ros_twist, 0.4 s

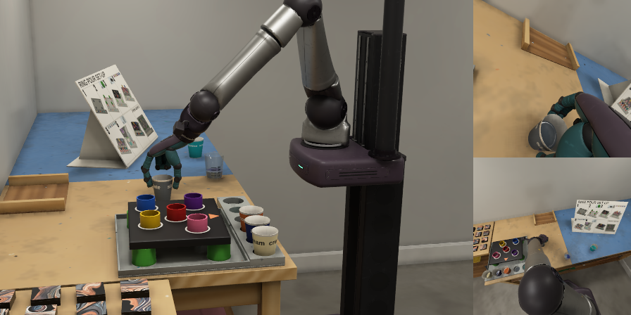R 544 140 888, 0 0 -100, 86 -50 0, 54, tips 15 12 124, 23 81 125, 6 82 125, -10 40 66, -21 39 60. Base. Camera 686 1822 1399, -19 -95 -25, -98 19 1

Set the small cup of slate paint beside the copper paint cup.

twist: {linear: {x: 0.000, y: 0.000, z: 0.000}, angular: {x: 0.00, y: 0.00, z: 0.00}}
gripper: {position: 0.040}
thumb: {thumb_x: 0.000, thumb_y: 0.012, thumb_z: 0.000}
index: {index_x: 0.000, index_y: -0.016, index_z: 0.000}
middle: {middle_x: 0.000, middle_y: -0.016, middle_z: 0.000}
ring: {ring_x: 0.000, ring_y: 0.000, ring_z: 0.000}
little: {little_x: 0.000, little_y: 0.000, little_z: 0.000}
cmd_vel: {linear: {x: 0.000, y: 0.000}, angular: {z: 0.000}}
